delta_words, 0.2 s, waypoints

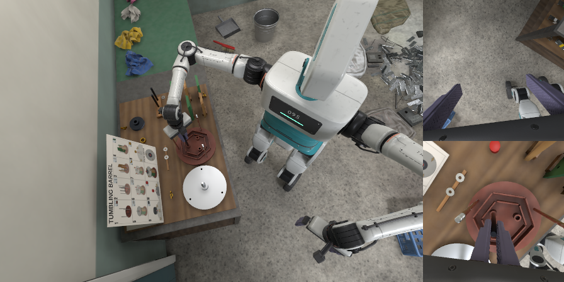R -239 1017 465, 0 100 1, 74 0 67, 11. L 299 923 1, 0 100 0, -77 0 64, 128. Base. Camera 1163, -9 91 40, 100 10 0

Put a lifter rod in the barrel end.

R tipaway 0 open 11 B500500500
